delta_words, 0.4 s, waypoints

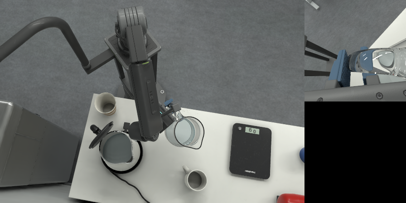R 68 896 239, 58 57 58, 65 11 -75, 20. Camera 1140, 0 96 28, 100 0 0

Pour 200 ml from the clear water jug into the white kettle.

R left 11 up 19 near 1 tipaway 4 cw 16 tipleft 1 close 20
